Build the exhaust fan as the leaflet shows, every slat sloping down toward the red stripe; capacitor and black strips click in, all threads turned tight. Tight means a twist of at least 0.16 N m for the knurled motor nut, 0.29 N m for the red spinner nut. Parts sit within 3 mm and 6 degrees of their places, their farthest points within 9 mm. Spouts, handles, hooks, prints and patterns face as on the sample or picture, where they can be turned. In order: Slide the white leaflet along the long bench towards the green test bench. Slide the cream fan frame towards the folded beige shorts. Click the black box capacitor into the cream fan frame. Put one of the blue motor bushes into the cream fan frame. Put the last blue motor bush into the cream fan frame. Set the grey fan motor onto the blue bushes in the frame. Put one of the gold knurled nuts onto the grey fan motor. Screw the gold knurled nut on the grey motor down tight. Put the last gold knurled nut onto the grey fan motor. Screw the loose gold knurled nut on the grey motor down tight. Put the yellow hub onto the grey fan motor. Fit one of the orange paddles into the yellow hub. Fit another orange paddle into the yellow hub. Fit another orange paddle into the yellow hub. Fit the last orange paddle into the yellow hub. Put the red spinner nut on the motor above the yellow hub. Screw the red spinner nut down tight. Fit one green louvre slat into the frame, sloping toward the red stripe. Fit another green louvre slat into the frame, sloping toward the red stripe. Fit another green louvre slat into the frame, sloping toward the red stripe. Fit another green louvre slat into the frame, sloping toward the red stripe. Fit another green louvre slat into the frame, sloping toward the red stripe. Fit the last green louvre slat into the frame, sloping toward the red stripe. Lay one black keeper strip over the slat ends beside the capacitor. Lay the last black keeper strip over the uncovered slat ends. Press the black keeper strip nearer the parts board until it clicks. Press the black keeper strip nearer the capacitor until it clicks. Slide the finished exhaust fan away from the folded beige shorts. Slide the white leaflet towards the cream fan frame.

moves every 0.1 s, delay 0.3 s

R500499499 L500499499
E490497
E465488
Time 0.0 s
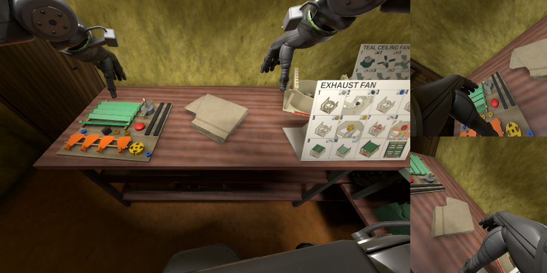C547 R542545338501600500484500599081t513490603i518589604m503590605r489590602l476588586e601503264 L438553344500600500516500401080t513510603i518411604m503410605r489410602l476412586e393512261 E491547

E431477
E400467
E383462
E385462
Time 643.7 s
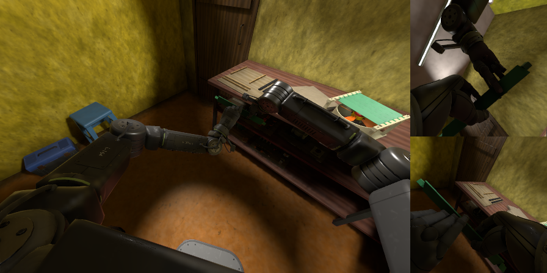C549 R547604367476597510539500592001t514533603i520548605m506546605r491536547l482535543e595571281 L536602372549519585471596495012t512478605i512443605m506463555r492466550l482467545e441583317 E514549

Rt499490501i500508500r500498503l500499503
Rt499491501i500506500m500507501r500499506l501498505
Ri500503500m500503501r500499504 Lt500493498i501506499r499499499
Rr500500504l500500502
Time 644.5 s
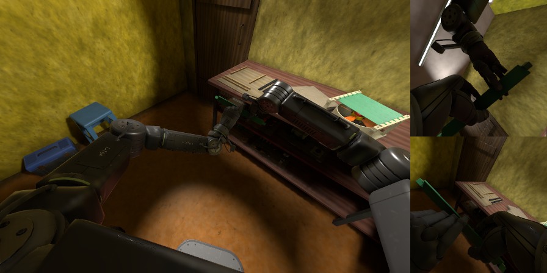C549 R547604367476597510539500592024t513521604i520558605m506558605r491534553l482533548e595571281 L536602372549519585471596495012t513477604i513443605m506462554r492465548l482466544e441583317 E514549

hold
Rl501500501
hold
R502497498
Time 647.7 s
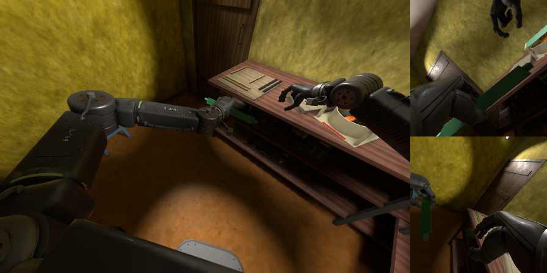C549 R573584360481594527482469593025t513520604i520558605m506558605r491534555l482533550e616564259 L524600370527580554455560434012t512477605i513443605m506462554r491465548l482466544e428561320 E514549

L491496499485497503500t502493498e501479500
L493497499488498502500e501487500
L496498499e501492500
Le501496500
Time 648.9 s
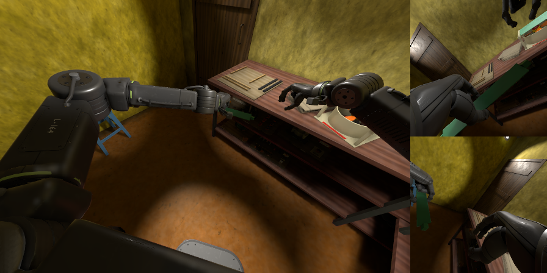C549 R573583360481594527482469593025t513520604i520558605m506558605r491534555l482533550e616564259 L520599370519594529455534418012t513477604i513443605m506462554r491465548l482466544e428550320 E514549

hold
hold
hold
hold
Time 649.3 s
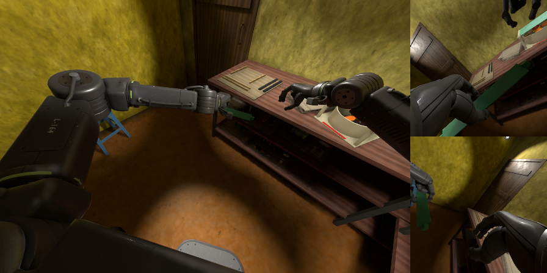C549 R573583360481594527482469593025t513520604i520558605m506558605r491534555l482533550e616564259 L520599370519594529455534418012t513477604i513443605m506462554r491465548l482466544e428550320 E514549

L499505499t499494498i500505499
L499509499t499495499i500504499m500500501r500500501
Li500503499l500500501
L499504499t500495499m500501502
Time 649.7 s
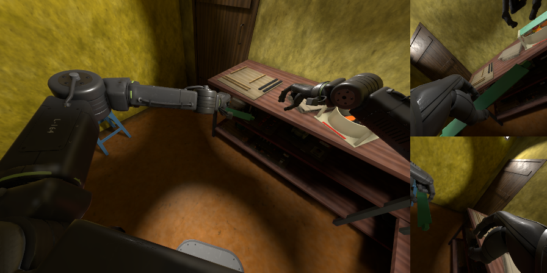C549 R573583359481594527482469593025t513520604i520558605m506558605r491534555l482533550e616564259 L520599370519594529455534418012t513477604i513443605m506462554r491465548l482466544e428550320 E514549

Lt501496499i501503500r500500501l500501501
Ll501501501
Lm500500501r500500501
hold
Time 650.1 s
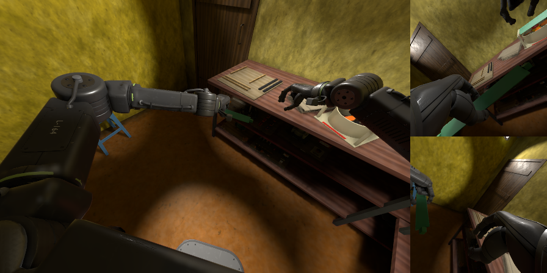C549 R573583359481594527482469593025t513520604i520558605m506558605r491534555l482533550e616564259 L520601370519594529455534418012t512478604i513443605m506463555r491465549l482466544e428552320 E514549

Lr500500501l500500501 B502499498
Lm500500501 B509497491
B519494482
R502501502500499500500 Li500503499 B529491472
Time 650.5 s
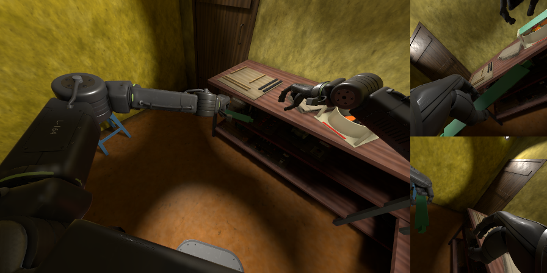C549 R573583359481594527482469593025t513520604i520558605m506558605r491534555l482533550e616564259 L520602370519594529455534418012t513478604i513442605m506463557r491465550l482466545e428552320 E514549

B537487464
B543484458
B547483453
B550482450
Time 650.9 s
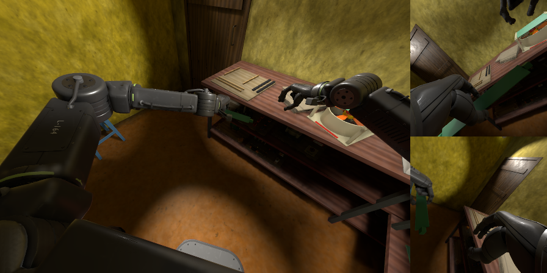C548 R573583360482594528482469593025t513520604i520558605m506558605r491534555l482533550e618564261 L520601370519594529455535418012t513478604i513442605m506463558r491465551l482466546e432552325 E514549

B551482449
B550482451
B546483455
B541485460
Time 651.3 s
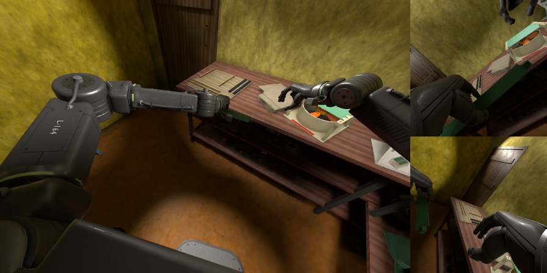C549 R573583360481594527481469593025t513520604i520558605m506558605r491534555l482533550e616564259 L520602370519594529455534418012t513478604i513442605m506463558r491465551l482466546e428552320 E514549

B534488467
B525491475
B515495484
B507498493
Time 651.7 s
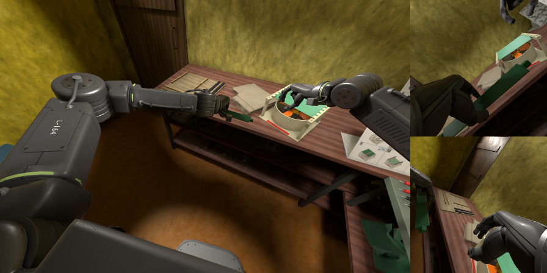C549 R573584359481594527481469593025t513520604i520558605m506558605r491534555l482533550e616564258 L519602369519594529455534417012t513478604i513442605m506463558r491465551l482466546e428551319 E514549

B506500494
B513501488
R500501501 B524502478
B534502469
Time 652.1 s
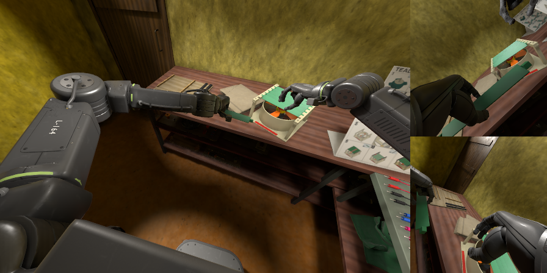C549 R573583359481594527481469593025t513520604i520558605m506558605r491534555l482533550e615564258 L519602369519594529455534417012t513478604i513442605m506463558r491465551l482466546e427551319 E514549

B541502462
B546502457
B550501453
B552501451
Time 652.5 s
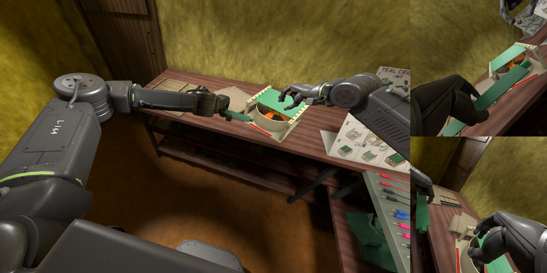C548 R573583361482594528481469593025t513520604i520558605m506558605r491534555l482533550e617564262 L520601371519594529455535418012t513478604i513442605m506463558r491465551l482466546e431552325 E514549

B552501451
B550502453
B546502457
B540502462
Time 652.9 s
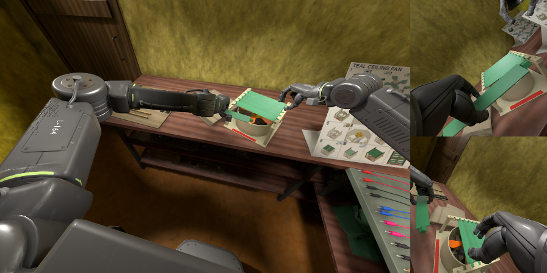C549 R573583360481594527481469593025t513520604i520558605m506558605r491534555l482533550e616564259 L520602370519594529455534418012t513478604i513442605m506463558r491465551l482466546e429552321 E514549

B533501469
L499498496 B525501477
B516501485
hold
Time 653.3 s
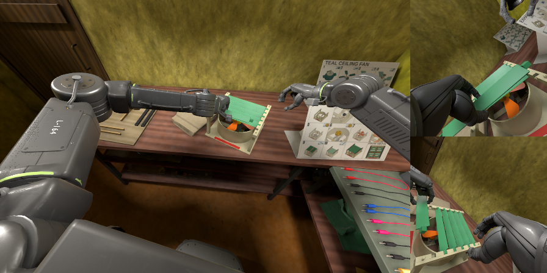C549 R573584359481594527481469593025t513520604i520558605m506558605r491534555l482533550e616564258 L519602369519594529455534417012t513478604i513442605m506463558r491465551l482466546e428551319 E514549

hold
hold
hold
hold
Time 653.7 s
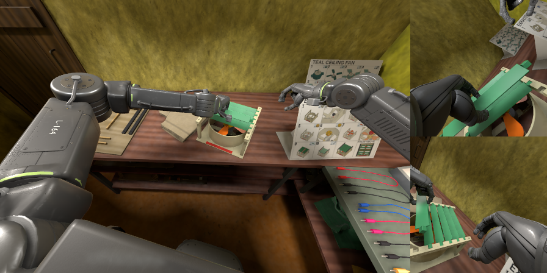C549 R573584359481594527481469593025t513520604i520558605m506558605r491534555l482533550e616564257 L519602369519594529455534417012t513478604i513442605m506463558r491465551l482466546e427551319 E514549

hold
hold
hold
L499500498
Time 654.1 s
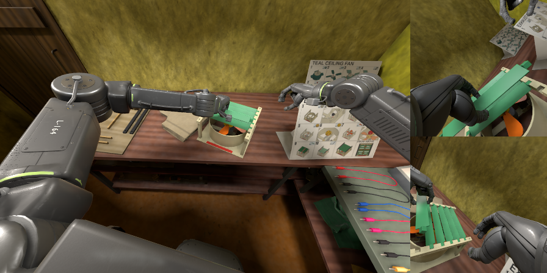C549 R573583360481594527481469593025t513520604i520558605m506558605r491534555l482533550e616564259 L520602370519594529455534418012t513478604i513442605m506463558r491465551l482466546e428552321 E514549

L500505499499500501500
L501513501497500502500
L503522502496500503500
L504528503495499504500
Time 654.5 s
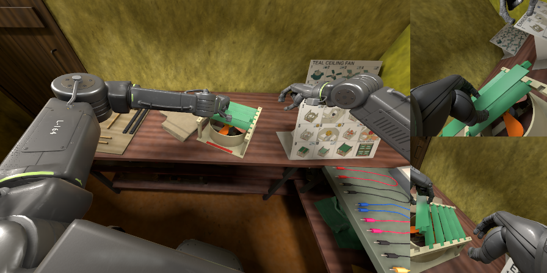C549 R573583360481594527481469593025t513520604i520558605m506558605r491534555l482533550e616564259 L520602369519594529455534418012t513478604i513442605m506463558r491465551l482466546e428552320 E514549

L503529503495499504500
L502527502495499503500
L501522501e511509502
L500517499e507506501
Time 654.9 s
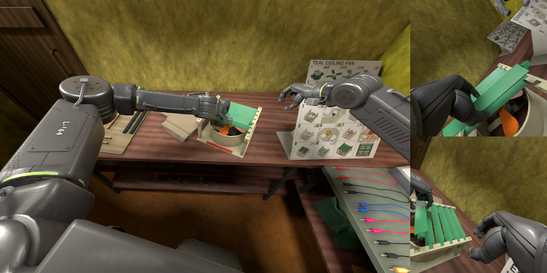C549 R573583360481594527481469593025t513520604i520558605m506558605r491534555l482533550e616564259 L520607370517595526454531416012t513478604i513442605m506463558r491465551l482466546e431554321 E514549

L500511499
hold
hold
hold
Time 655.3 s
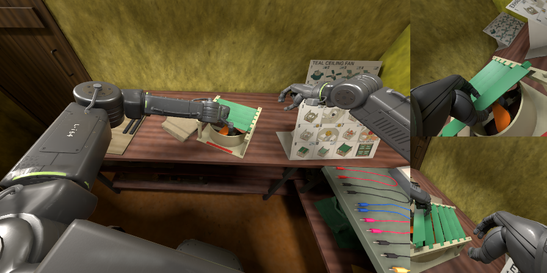C549 R573584360481594527481469593025t513520604i520558605m506558605r491534555l482533550e616564259 L521616371513597521454525415012t513478604i513442605m506463558r491465551l482466546e434557322 E514549

hold
L499501498499500501500i500505499
L498503498498500502500
L498504498498500502500t500495499m500500499
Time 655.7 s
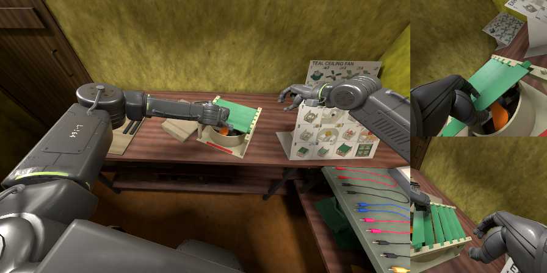C549 R573584360481594527481469593025t513520604i520558605m506558605r491534555l482533550e616564259 L521618371513597521454525415012t513478604i513442605m506463558r491465551l482466546e434558322 E514549

L499505499l500500499
L499504499499500501500r500500499
L500503499500500501500
L500502498
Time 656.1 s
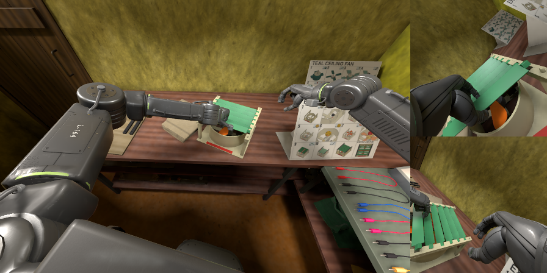C549 R573584360481594527481469593025t513520604i520558605m506558605r491534555l482533550e616564259 L521619371512597519454523414012t513478604i512443605m506463557r491465551l482466546e435558322 E514549

L501501498
L501501498500500499500
L501501498
hold
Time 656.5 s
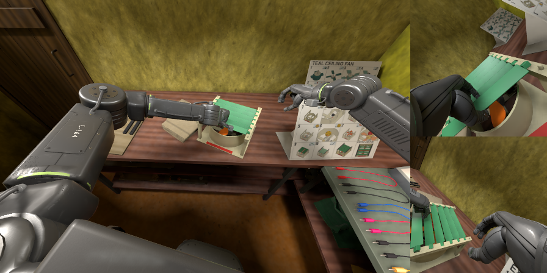C549 R573584360481594527481469593025t513520604i520558605m506558605r491534555l482533550e616564259 L521621370511598519454522414012t513478604i512443605m506463557r491465550l482466545e436559322 E514549

L500501499499500499500
L500501500
L500501501
L500501501502500499500
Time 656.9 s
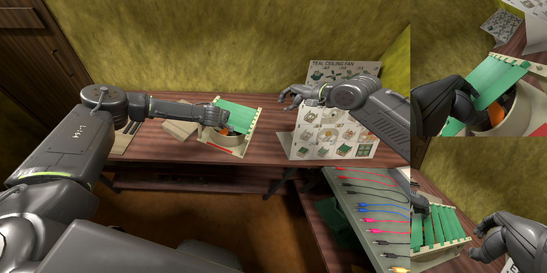C549 R573584360481594527481469593025t513520604i520558605m506558605r491534555l482533550e616564259 L521621370511598519454522414011t512477604i512443605m506463557r491465550l482466545e436559322 E514549

L500500501504500498500
L499500500
hold
hold
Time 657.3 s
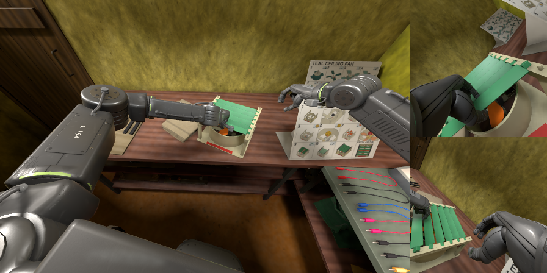C549 R573584360481594527481469593025t513520604i520558605m506558605r491534555l482533550e616564259 L522622371512598518454522414011t512477604i512443605m506463557r491465550l482466545e436560322 E514549

hold
hold
hold
hold
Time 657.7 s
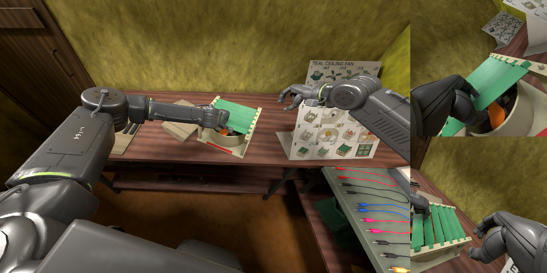C549 R573584360481594527481469593025t513520604i520558605m506558605r491534555l482533550e616564259 L522622371513597521454525415011t512477604i512443605m506463557r491465550l482466545e435561322 E514549

L499500500
hold
hold
L499500499
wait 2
L498501498507500497500
L498501498513500494500
L498501497516500492500
L498502497516500491500
L498502497514500492500t500497500e492521495
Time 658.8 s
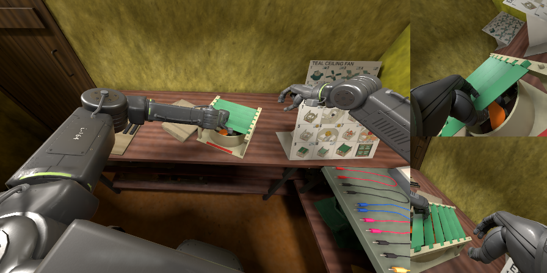C549 R573584360481594527481469593025t513520604i520558605m506558605r491534555l482533550e616564259 L521622371515596524455528416011t512477604i512443605m506463557r491465550l482466545e435562322 E514549

L498503497513500493500i501505499
L498503497512500494500
R499499499 L498503497511500494500t500496499
L498503497510500494500
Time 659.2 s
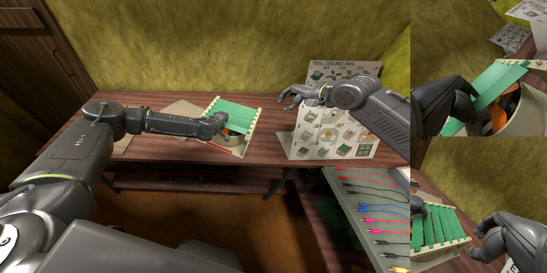C549 R573584360481594527481469593025t513520604i520558605m506558605r491534555l482533550e616564259 L521622371523589540458546422011t512477604i512443605m506463557r491465550l482466545e431569320 E514549

L498502498509500495500t500497499i500504499
Lt500499500i500501500
Lt500501500i500499500
Lt500502500i500499500
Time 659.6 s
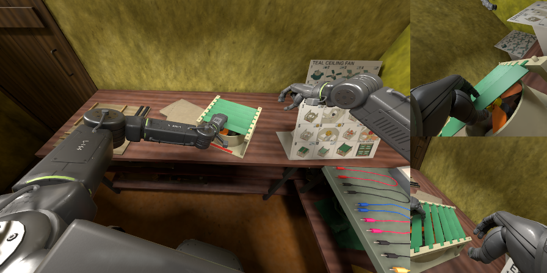C549 R573583360481594527481469593025t513520604i520558605m506558605r491534555l482533550e616564259 L521622371528582550461558428011t512477604i513443605m506463557r491465550l482466545e429574318 E514549

L499500499501500499500t500502500i500498500
Lt500502500i500498500
Lt500506500i500496500m500500501r500500501l500500501
Lm500500503r500501502l500501502
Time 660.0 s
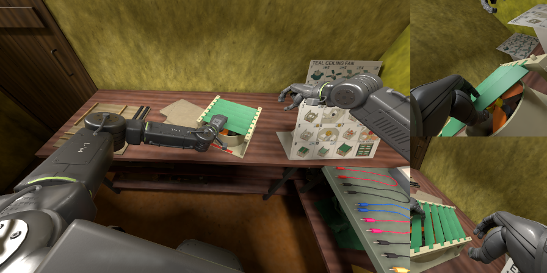C549 R573583360481594527481469593025t513520604i520558605m506558605r491534555l482533550e616564259 L521623371530579553463561430014t512479604i513441605m506463557r491465550l482466545e429577317 E514549

Lm500500504r500502503l501501503
Lm500500504r500501503l501500503
hold
Lr500500502
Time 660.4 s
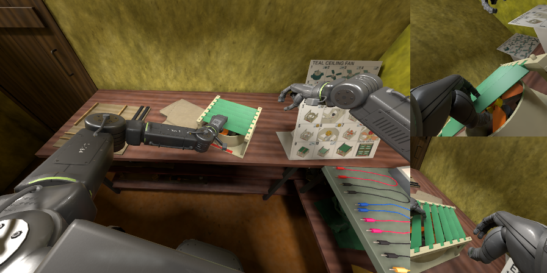C549 R573584360481594527481469593025t513520604i520558605m506558605r491534555l482533550e616564259 L521623371530579554463562431021t512484604i512437605m506464559r492466552l482467547e429577317 E514549

Ll500500501
R500499496500498500500 L499495497r500500501
R501499490500496500500 L497489494
R503499482500493500500 L494482490
R504499475500490500500 L490478488499501501500e487483501
